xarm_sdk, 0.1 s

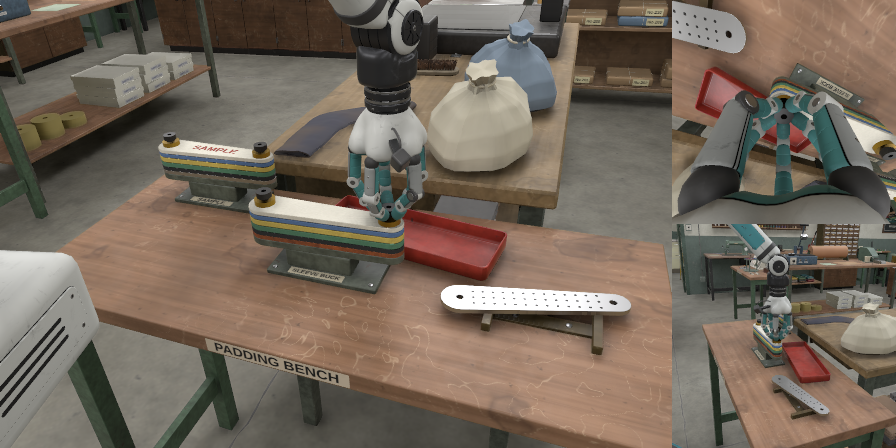R 547 -311 935, 0 0 -100, 65 76 0, 18, tips 0 -17 146, 16 -5 146, 10 13 146, -11 13 146, -16 -5 145. Base. Camera -136 -369 1333, 83 17 -53, 16 -99 -6
arm.set_servo_cartesian([546.7, -311.3, 934.8, 179.8, -0.2, 139.1])
arm.set_gripper_position(95)
arm.move_thumb(0.0, -16.8, 145.8)
arm.move_index(16.2, -5.3, 145.6)
arm.move_middle(9.5, 13.4, 145.6)
arm.move_ring(-11.0, 13.4, 146.0)
arm.move_little(-16.0, -5.2, 145.4)
base.move(0.0, 0.0, 0.0)

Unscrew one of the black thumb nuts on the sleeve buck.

arm.set_servo_cartesian([546.3, -311.4, 935.9, 180.0, 0.2, 165.1])
arm.set_gripper_position(16)
arm.move_thumb(0.0, 3.1, 133.5)
arm.move_index(-9.8, 5.0, 126.7)
arm.move_middle(-5.7, -9.0, 126.8)
arm.move_ring(9.0, -7.6, 126.0)
arm.move_little(10.1, 0.2, 127.3)
base.move(-0.2, 0.1, 0.0)
